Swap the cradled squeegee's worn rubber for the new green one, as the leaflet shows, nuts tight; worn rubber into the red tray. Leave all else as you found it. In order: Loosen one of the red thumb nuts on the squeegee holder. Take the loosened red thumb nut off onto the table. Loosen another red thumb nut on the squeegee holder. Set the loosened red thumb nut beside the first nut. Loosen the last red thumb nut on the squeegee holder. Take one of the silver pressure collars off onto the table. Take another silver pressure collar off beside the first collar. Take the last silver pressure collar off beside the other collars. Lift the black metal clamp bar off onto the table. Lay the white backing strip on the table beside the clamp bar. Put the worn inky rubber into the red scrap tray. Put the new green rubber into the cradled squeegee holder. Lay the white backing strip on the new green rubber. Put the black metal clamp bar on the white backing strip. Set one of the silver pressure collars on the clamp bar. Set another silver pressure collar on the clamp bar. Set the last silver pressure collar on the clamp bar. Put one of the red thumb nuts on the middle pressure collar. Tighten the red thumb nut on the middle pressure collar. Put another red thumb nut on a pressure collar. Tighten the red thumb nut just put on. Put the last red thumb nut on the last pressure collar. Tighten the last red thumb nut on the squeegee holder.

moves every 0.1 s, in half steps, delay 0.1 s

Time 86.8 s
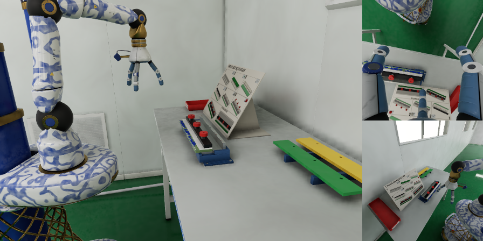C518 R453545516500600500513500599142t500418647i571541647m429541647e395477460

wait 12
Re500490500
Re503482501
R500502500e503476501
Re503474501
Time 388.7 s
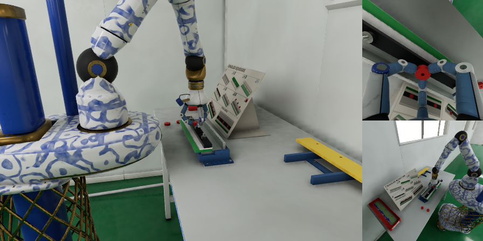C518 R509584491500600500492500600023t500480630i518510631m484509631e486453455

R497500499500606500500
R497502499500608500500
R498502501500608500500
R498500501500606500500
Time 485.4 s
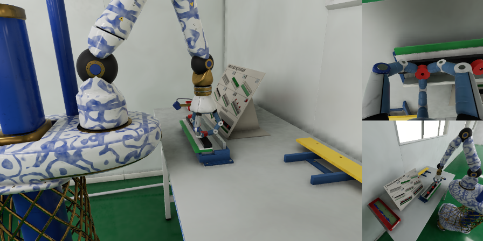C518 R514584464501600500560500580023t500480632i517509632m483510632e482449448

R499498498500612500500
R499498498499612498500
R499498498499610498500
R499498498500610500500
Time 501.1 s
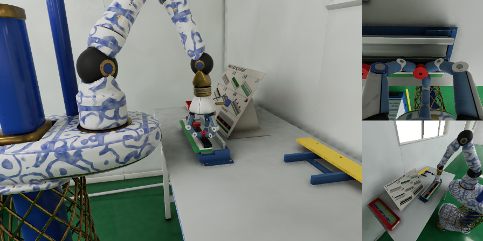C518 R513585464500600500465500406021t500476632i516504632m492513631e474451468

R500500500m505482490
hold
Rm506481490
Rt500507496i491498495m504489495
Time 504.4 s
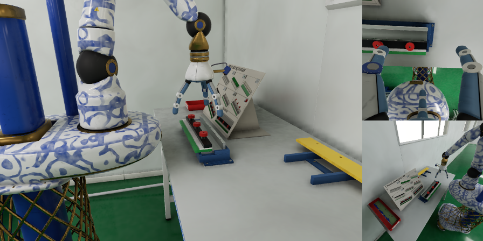C518 R510556453500600501470501404142t500418646i571541647m429541646e452437448

done
